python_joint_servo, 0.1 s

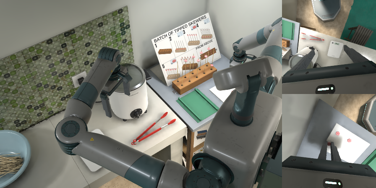R joints 1 88 -51 76 104 -41 -15, 300 -775 20, 0 0 -100, 7 100 0, 15. L joints 97 11 -84 92 -82 97 -98, 577 -38 411, 0 0 -100, 0 100 0, 128. Torso joints 813. Base. Camera -92 690 1518, 41 -54 -74, -85 -53 -8
right.servo_j([0.024, 1.536, -0.894, 1.320, 1.810, -0.723, -0.268])
right.gripper.move(0.015)
left.servo_j([1.700, 0.196, -1.470, 1.606, -1.440, 1.691, -1.716])
left.gripper.move(0.128)
torso.move(0.813)
base.move(0.000, 0.000, 0.000)

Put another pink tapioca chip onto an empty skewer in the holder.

right.servo_j([0.025, 1.554, -0.893, 1.339, 1.814, -0.727, -0.251])
right.gripper.move(0.010)
